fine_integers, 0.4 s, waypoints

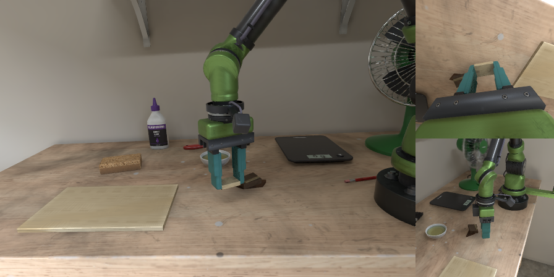R 367 -26 57, 0 1 -100, 89 45 0, 39. Camera 366 444 284, 7 -95 -29, -100 -6 -6
36724,-2607,5664,-16434,-26753,-79,3882

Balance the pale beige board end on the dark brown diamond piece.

32704,-9778,5764,-14157,-28069,-74,2929
